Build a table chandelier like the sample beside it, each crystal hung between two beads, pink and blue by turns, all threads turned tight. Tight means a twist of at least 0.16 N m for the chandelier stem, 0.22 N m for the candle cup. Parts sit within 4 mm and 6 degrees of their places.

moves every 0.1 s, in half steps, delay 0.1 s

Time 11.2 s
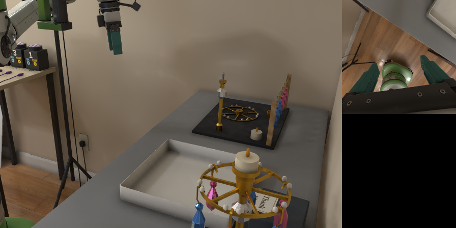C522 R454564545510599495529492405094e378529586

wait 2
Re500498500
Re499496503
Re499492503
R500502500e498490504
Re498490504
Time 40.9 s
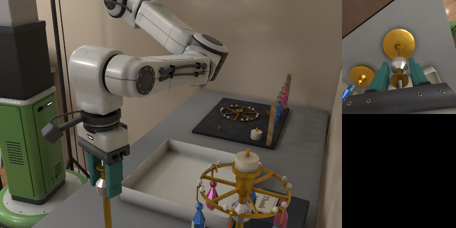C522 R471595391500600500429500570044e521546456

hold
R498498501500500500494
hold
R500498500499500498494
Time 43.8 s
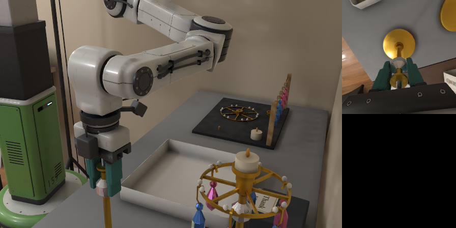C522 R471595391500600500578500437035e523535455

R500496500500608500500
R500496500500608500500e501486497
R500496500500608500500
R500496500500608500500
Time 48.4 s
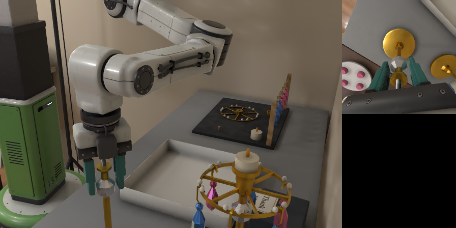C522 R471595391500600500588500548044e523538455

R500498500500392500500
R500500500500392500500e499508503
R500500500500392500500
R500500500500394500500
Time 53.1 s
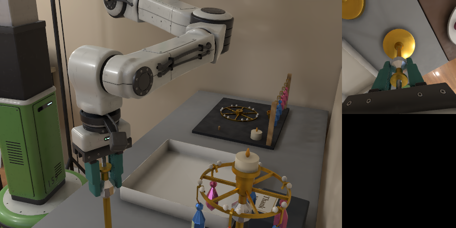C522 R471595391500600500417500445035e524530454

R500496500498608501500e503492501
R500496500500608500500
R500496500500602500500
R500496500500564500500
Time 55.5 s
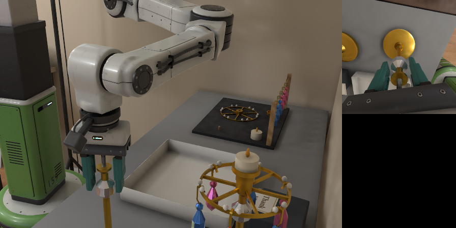C522 R471595391500600500400500499045e524529454

R498500501500392500500e500502500
R498500501500392500500
R498498501500392500500
R500500500500392500500e501504502
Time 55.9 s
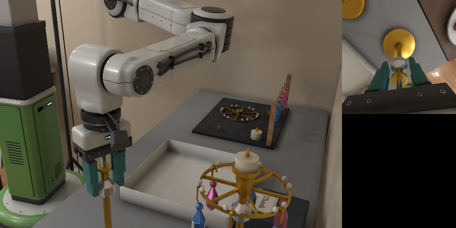C522 R471595391500600500430500429045e524530454

R500500500500394500500
R500498500500394500500
R500500500500392500500
R500500500500392500500e496506498
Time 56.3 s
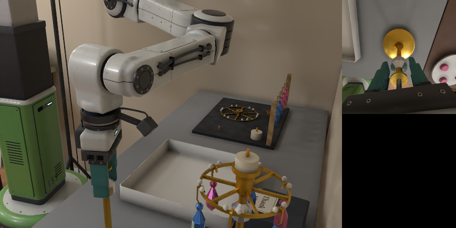C522 R471595391500600500500500400045e524532454

R498500501500392500500
R498498501500392500500
R500500500500392500500e497508499
R500498500500392500500
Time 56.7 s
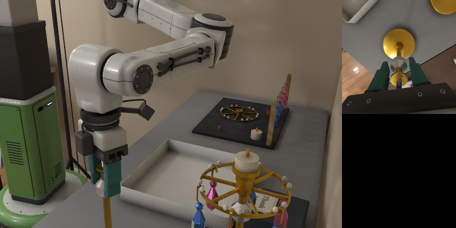C522 R471595391500600500571500429045e524534455

R500498500500392500500
R500500500500392500500e498510501
R500500500500394500500
R500498500500394500500e498508501
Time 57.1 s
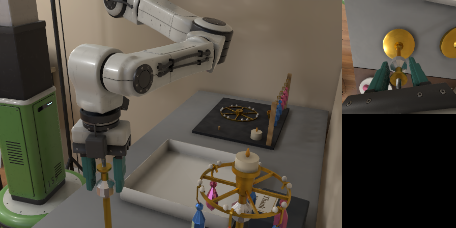C522 R471595391500600500600500500045e523536455

R498500501501392502500
R498500501501392502500e498510501
R500500500500392500500
R500498500499392498500
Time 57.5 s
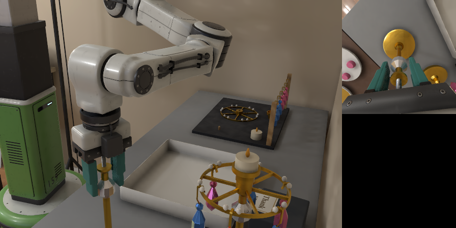C522 R471595391500600500571500570045e523539455

R500500500500392500500e497514502
R500500500500392500500
R500500500500392500500
R498500501500394500500e497514502
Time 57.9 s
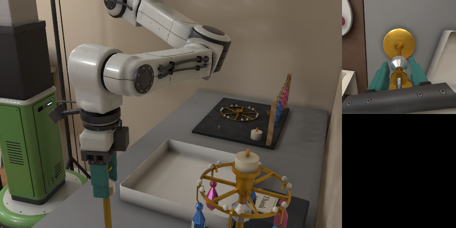C522 R471595391500600500500500600045e522542455

R501500502500394500500
R500498500500416500500
R500498500500456500500
hold
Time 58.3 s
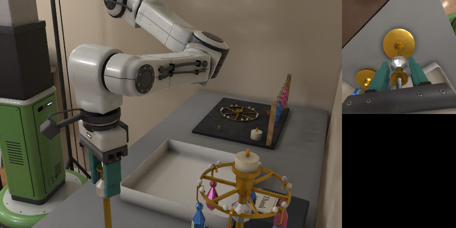C522 R471595391500600500434500575045e521545456

hold
R500500500500502500494
hold
hold
hold
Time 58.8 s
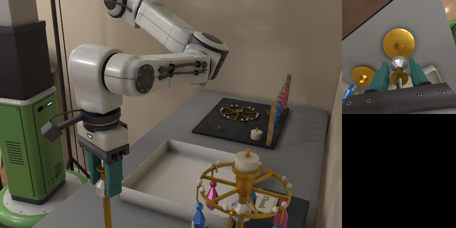C522 R471595391500600500431500572045e521545456

R498500501500500500494
R498500501500500500494
R500500500500500500494
hold
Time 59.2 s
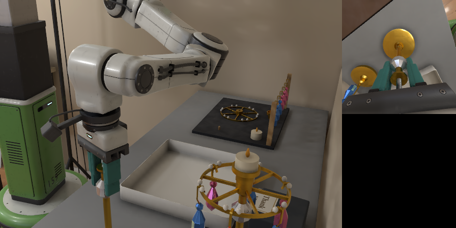C522 R471595391500600500431500572035e521545456

R500500500500500500494
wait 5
R500502500
hold
hold
R500504500500542500500
R500504500500586500500e506484499
R500502500500606500500
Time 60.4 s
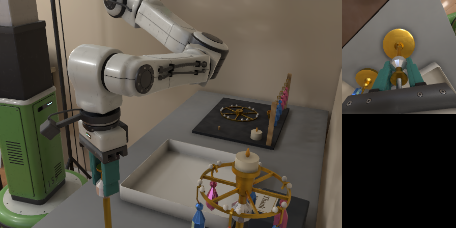C522 R471595391500600500446500584034e521545456

R500502500500608500500
R500502500500610500500e506480499
R500502500500610500500
R500502500500608500500
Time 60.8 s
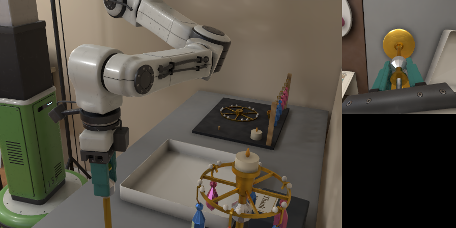C522 R471595391500600500521500598034e522541455

R500502500500608500500e504486500
R500502500500608500500
R500502500499608498500
R500502500498608501500e504486500
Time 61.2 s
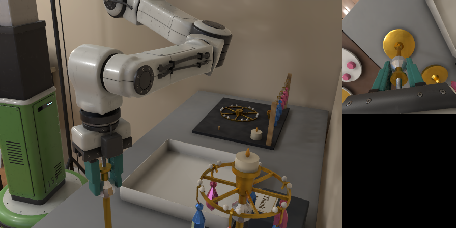C522 R471595391500600500584500554034e523538455

R500502500500608500500
R500502500500608500500
R500502500500608500500e502490499
R500502500499608498500
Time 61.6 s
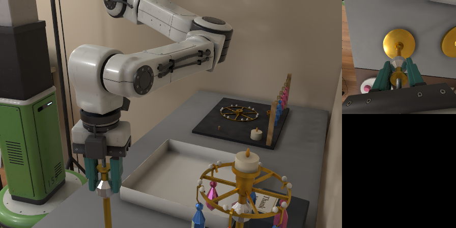C522 R471595391500600500598500479034e523536455

R500502500499608498500
R500502500499608498500e503490501
R500502500500608500500
R500502500500608500500
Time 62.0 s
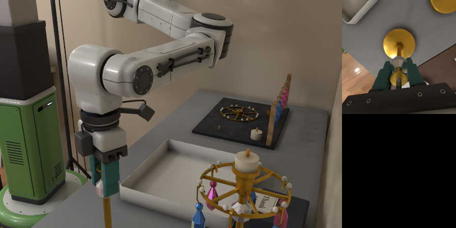C522 R471595391500600500554500416034e524534454

R500502500499608498500e503490501
R500502500499608498500
R500502500500608500500e503490501
R500502500500608500500
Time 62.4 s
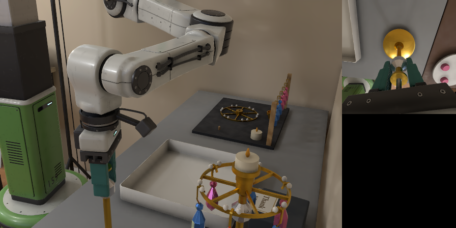C522 R471595391500600500479500402034e524532454

R500502500500608500500
R500500500500608500500e499492498
R500500500500608500500
R500500500500608500500
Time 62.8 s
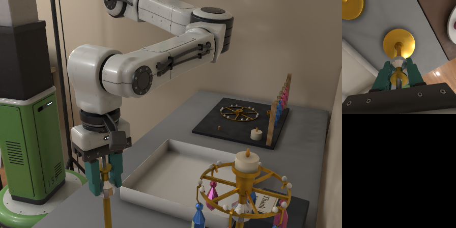C522 R471595391500600500416500445034e524530454

R500500500500608500500e503490501
R500500500500608500500
R500500500500602500500
R500500500500566500500
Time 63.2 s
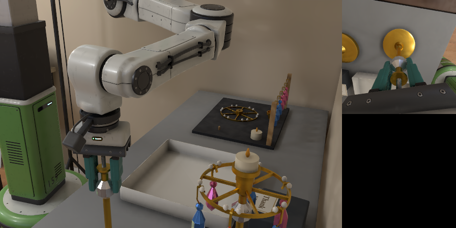C522 R471595391500600500402500520034e524529454

hold
hold
hold
R500500500500500500510
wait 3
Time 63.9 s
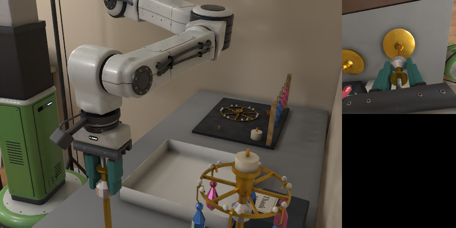C522 R471595391500600500408500539034e524529454

hold
hold
R500500500500476500500
R500500500500434500500e499496498
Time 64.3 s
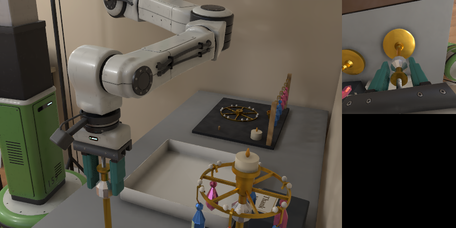C522 R471595391500600500408500539044e524529454

R500500500500404500500
R500498500500394500500
R500500500500392500500e501506502
R500500500500392500500
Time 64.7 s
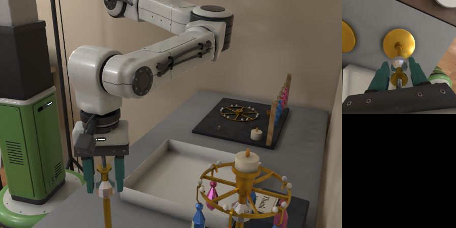C522 R471595391500600500402500480044e524530454

R498500501500392500500
R498498501500392500500e501502502
R500498500500394500500
R500498500500394500500
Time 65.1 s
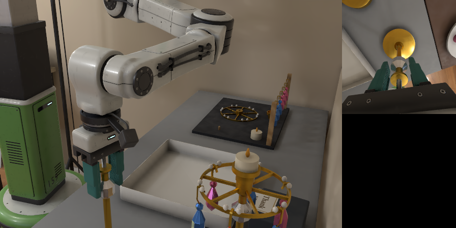C522 R471595391500600500445500417044e524531454

R500502500500392500500
R500500500500392500500e501504502
R498500501500392500500
R500498500500392500500
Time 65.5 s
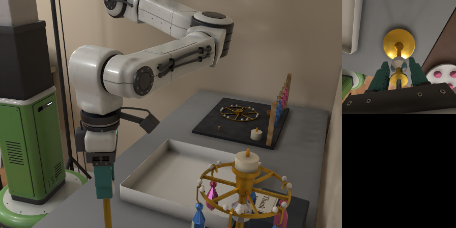C522 R471595391500600500519500402044e524533454

R500500500500392500500e497508499
R500500500500392500500
R498500501500392500500
R498500501500392500500e498510501
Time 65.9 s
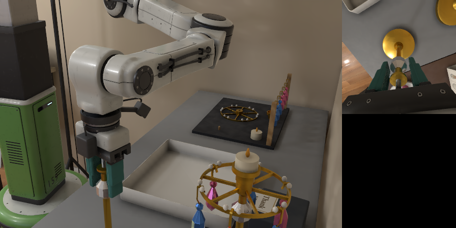C522 R471595391500600499583500444044e524534455

R500498500500392500500
R500498500500392500500e498508501
R500500500501392502500
R500500500500392500500e498510501
